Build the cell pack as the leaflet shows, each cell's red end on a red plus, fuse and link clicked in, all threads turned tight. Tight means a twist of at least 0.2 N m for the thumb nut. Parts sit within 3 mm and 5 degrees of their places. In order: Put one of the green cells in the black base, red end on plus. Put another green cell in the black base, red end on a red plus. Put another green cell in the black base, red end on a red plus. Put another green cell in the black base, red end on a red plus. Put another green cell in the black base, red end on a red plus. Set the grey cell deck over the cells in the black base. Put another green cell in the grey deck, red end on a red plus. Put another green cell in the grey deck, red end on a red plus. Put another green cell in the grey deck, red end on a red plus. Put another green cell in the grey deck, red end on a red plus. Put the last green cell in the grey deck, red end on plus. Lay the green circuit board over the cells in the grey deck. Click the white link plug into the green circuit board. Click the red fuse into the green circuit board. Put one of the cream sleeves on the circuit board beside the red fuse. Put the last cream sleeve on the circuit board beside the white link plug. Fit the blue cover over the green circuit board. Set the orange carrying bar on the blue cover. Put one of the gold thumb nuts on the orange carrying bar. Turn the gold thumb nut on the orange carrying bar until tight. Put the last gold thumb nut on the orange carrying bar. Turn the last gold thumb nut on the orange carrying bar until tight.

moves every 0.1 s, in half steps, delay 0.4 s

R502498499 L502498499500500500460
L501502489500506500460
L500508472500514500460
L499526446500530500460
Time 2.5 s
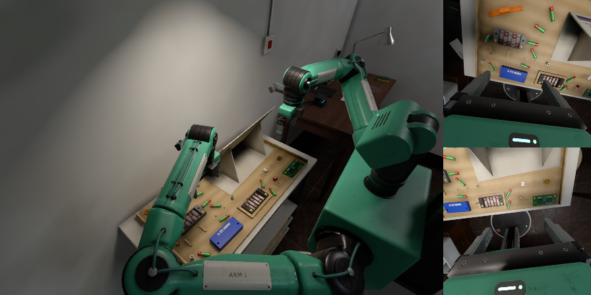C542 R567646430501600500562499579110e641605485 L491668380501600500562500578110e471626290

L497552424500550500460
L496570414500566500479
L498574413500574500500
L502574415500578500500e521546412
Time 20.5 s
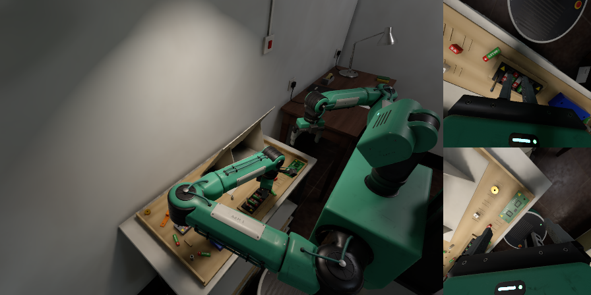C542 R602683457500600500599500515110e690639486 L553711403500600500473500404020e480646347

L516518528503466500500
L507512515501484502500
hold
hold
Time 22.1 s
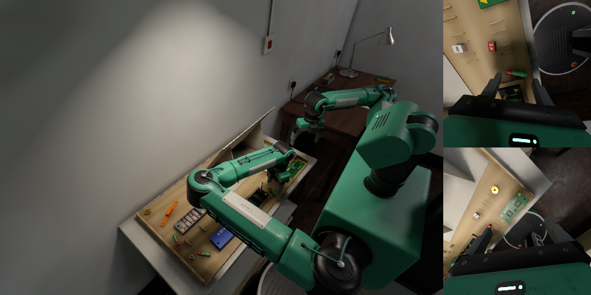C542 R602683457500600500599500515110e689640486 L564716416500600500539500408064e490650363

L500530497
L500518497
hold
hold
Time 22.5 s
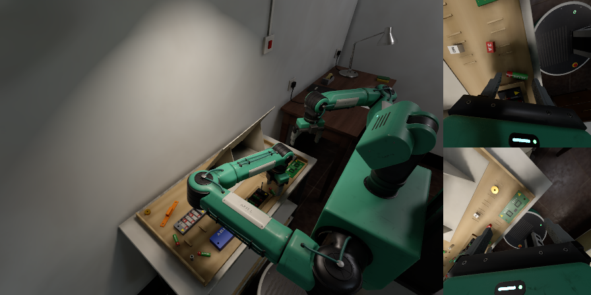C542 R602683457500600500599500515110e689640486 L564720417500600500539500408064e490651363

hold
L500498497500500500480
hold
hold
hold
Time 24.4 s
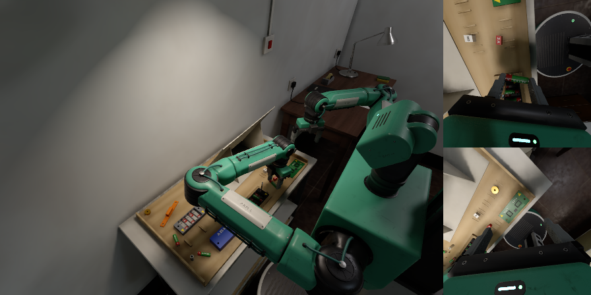C542 R602683457500600500599500515110e689639486 L563706415500600500553500415048e489645361

L451532473
L470554492
L486566509e497536503
L499562514e503532513
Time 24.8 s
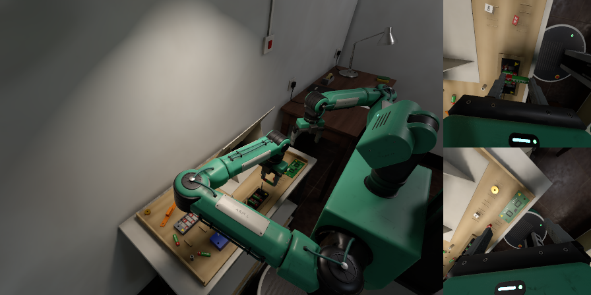C542 R602683457500600500599500515110e689640486 L554698409500600501574500433048e483639352

Re498502501 L502550512e504526515
L504528505
hold
hold
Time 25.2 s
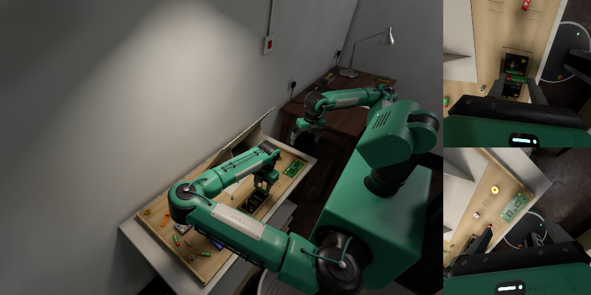C542 R602683457500600500599500515110e690639486 L548710409500600500575500434048e479645346

hold
L500510497
L500520497
L500524497
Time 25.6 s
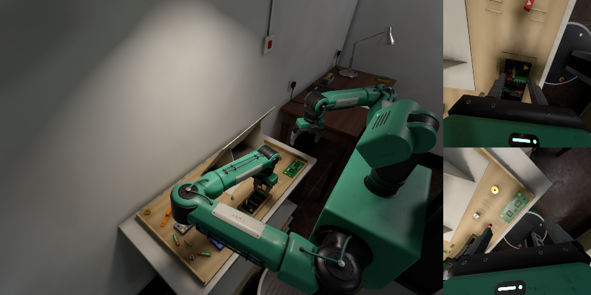C542 R602683457500600500599500515110e689640486 L548715410500600500575500433048e480649348

L502522499
L500514500
hold
L500498497
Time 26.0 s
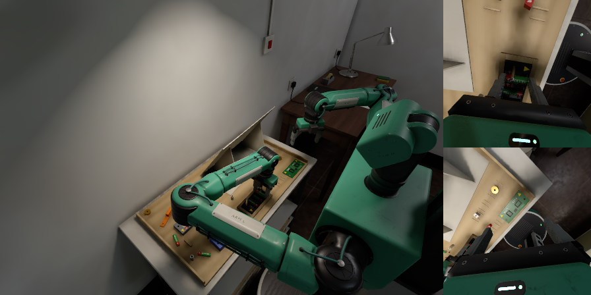C542 R602683457500600500599500515110e689640486 L548717410500600500575500433048e480650348

hold
L500498497500500500510
L500498497500500500509
hold
hold
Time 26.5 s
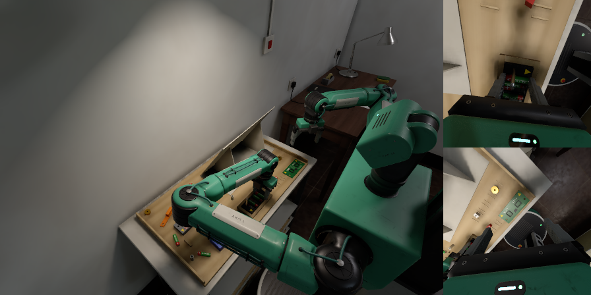C542 R602683457500600500599500515110e689640486 L548721410500600500575500433048e480652349

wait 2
L496478495500506500507
L491458489500516500500
L475450476500534500500
L460454461500552500500
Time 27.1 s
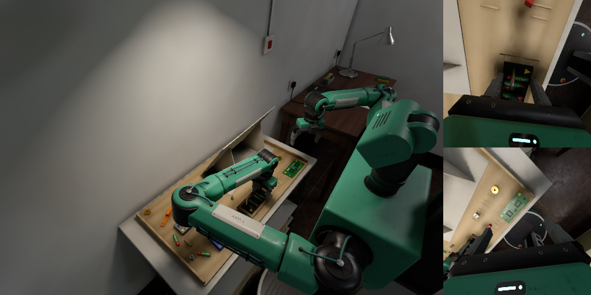C542 R602683457500600500599500515110e689640486 L548721410500600500575500433057e480652349

L446466451500566500500
L442482446500574500500e471488425
L442490449498576501500e473490424
L442490452498578501500
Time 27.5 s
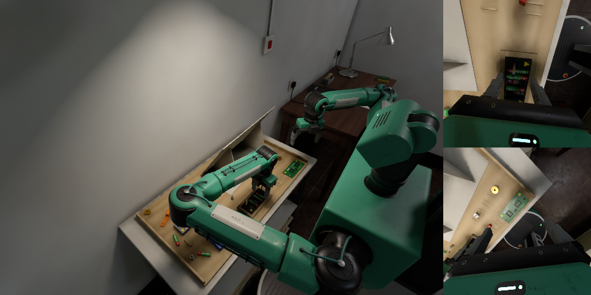C542 R602683457500600500599500515110e689640486 L546714408500600500566500425057e478648345

L443490459498578501500
L437490464500578500500
L434496464500576500500
L432504463498576501500e491506432
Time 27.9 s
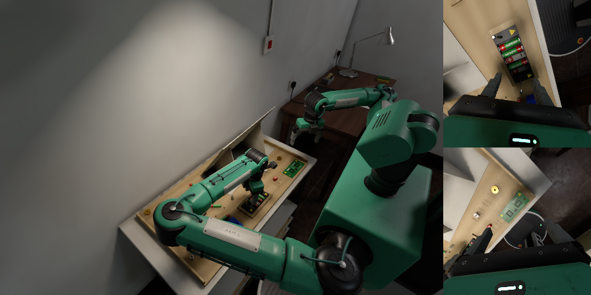C542 R602683457500600500599500515110e689640486 L534709398500600500519500402064e472645329

L435514463498572501500e493508435
L439524465500564500500e497510440
L457534473500550500500e498516457
L476536484500534500500e500522482
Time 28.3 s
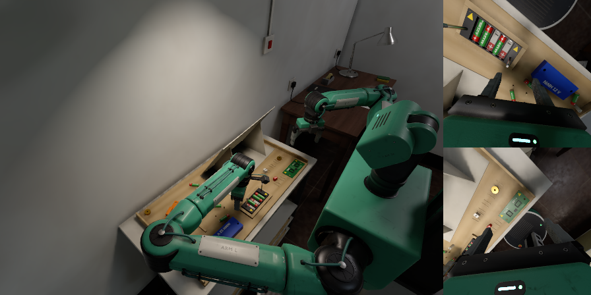C542 R602683457500600500599500515110e690640486 L521708390500600501463501407064e468646313

L491524495500516500500
hold
hold
hold
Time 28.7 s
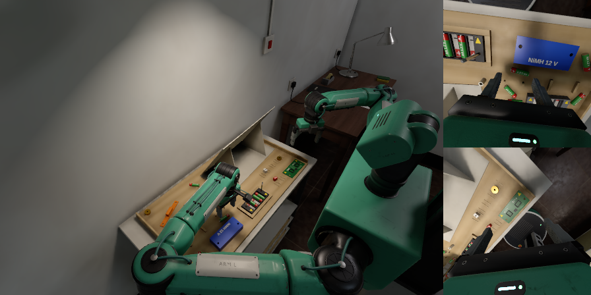C542 R602683457500600500599500515110e690640486 L509713383500600500426500433064e467648301

hold
hold
L500512497500502500500
L500526497
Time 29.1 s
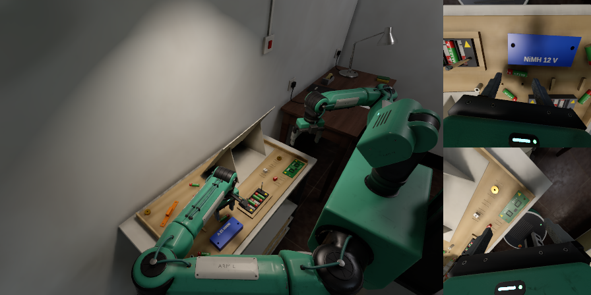C542 R602683457500600500599500515110e690639486 L507716383500600500421500439064e467650300

L500534497
L500532497
L500520497
hold
hold
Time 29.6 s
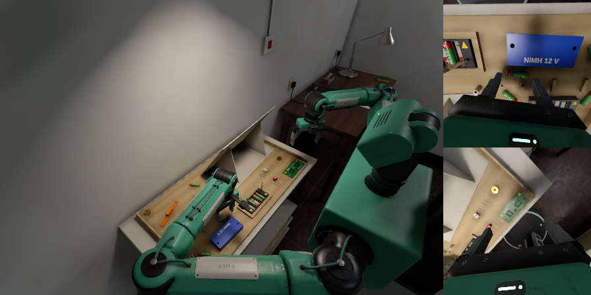C542 R602683457500600500599500515110e690639486 L507718383500600500420500439064e467652300

hold
L502498499500502500480
hold
hold
hold
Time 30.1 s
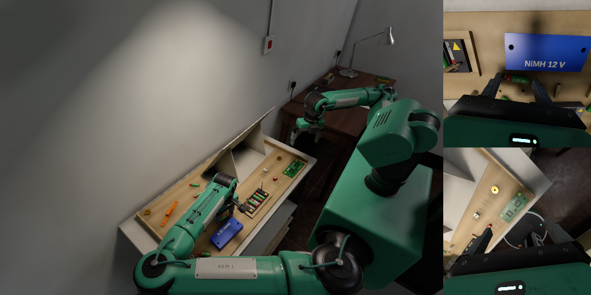C542 R602683457500600500599500515110e690639486 L507723383501600500420500439064e467654300

hold
L500498497501500502495
hold
hold
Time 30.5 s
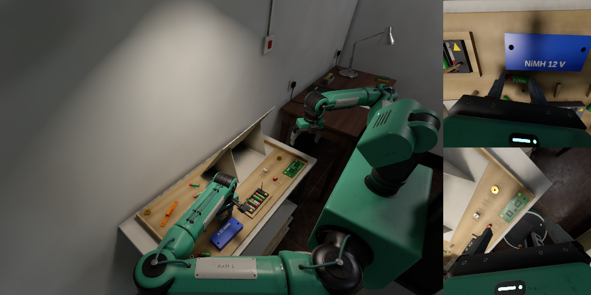C542 R602683457500600500599500515110e690639486 L507723383501600500420500440049e467654300

hold
L503478497500494500500
L510454497500484500500
L527438495500464500500
L547434494500446500500e502462522
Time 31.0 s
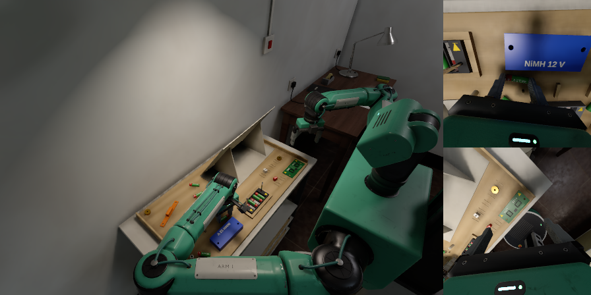C542 R602683457500600500599500515110e690639486 L507723383500600500420500440048e467654300

L565448493500434500500
L579464492500426500500
L583480493502422499500
L583492496502422499500
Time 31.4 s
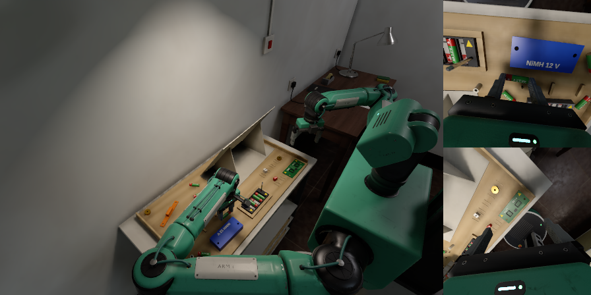C542 R602683457500600500599500515110e690639486 L510715382500600500429500430048e467651300

L581502503500422497500
L577508514500422497500e516496578
L564516533500426500500
L547522550500428500500
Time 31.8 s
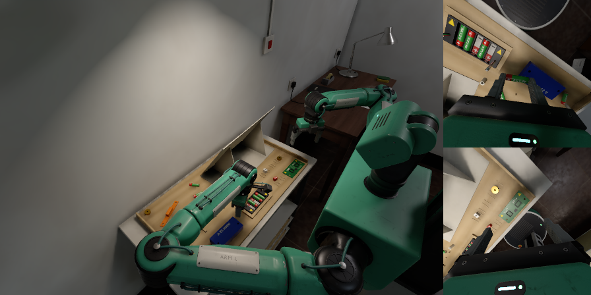C542 R602683457500600500599500515110e689640486 L525707381499600500474500404048e468645308

L524522569502428499500
L503518578503432500500
L494518568503448500500
L493518548502466499500
